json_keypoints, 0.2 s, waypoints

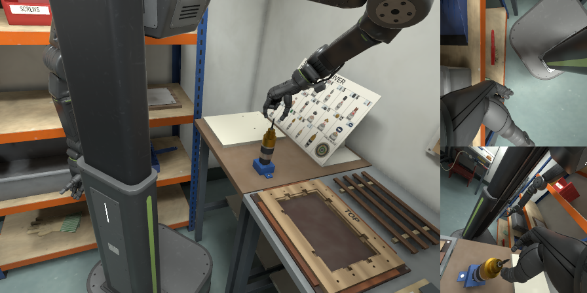R 231 -315 1007, 0 0 -100, -35 94 0, 21, tips 13 17 105, 13 64 106, 5 36 62, -8 34 56, -18 32 50. L -111 273 625, -81 -5 -58, -56 -18 81, 81, tips 13 10 103, 18 -89 104, 3 -90 105, -11 -90 102, -24 -88 86. Base. Camera -521 -512 1375, 75 37 -55, 49 -87 9
{"right": {"points": [231.3, -315.5, 1126.7, 238.4, -334.1, 1006.6, 224.2, -296.0, 1006.8], "thumb": [12.6, 16.9, 104.9], "index": [12.8, 64.0, 105.6], "middle": [5.1, 36.4, 62.4], "ring": [-8.4, 33.6, 55.8], "little": [-17.7, 32.4, 50.2]}, "left": {"points": [-13.6, 278.8, 694.3, -139.5, 263.3, 665.2, -82.8, 281.7, 584.2], "thumb": [12.6, 10.5, 103.3], "index": [17.7, -89.1, 104.2], "middle": [3.4, -89.6, 105.2], "ring": [-10.5, -90.1, 102.1], "little": [-23.7, -87.9, 85.7]}, "base": [0.0, 0.0, 0.000]}

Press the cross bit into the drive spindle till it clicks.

{"right": {"points": [231.2, -314.9, 1118.2, 237.4, -330.7, 998.2, 225.3, -298.3, 998.3], "thumb": [12.6, 19.9, 104.8], "index": [12.8, 58.0, 105.2], "middle": [5.0, 37.0, 62.7], "ring": [-8.5, 33.7, 55.7], "little": [-17.5, 32.4, 50.1]}, "left": {"points": [-13.4, 278.9, 694.3, -139.3, 263.4, 665.2, -82.7, 281.8, 584.1], "thumb": [12.6, 10.4, 103.3], "index": [17.7, -89.0, 104.2], "middle": [3.4, -89.5, 105.2], "little": [-23.6, -87.9, 85.7]}, "base": [-0.1, 0.0, 0.000]}
